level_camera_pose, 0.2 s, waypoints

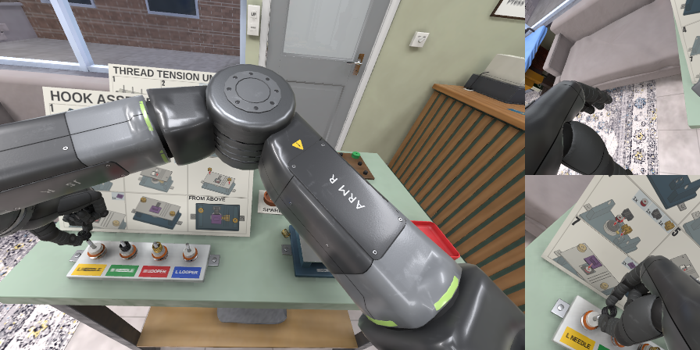R -298 330 200, 0 100 0, -2 0 100, 3, tips 15 34 124, 16 61 125, 7 44 69, -10 40 62, -21 40 56. L -487 103 36, 0 100 0, 48 0 -88, 96, tips 15 12 123, 21 -106 124, 4 -106 125, -13 -107 122, -28 -104 102. Base. Head -29 32. Camera 415, 5 64 76, 100 -8 0
R425582300500600500498500600003t500500500i500500500m500500500r500500500l500500500 L378526259500600500548500412096t500500500i500500500m500500500r500500500l500500500 B500500500 E500500

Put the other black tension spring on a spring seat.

R426583300500600500497500600000t500503499i500498499r500500501 E504501
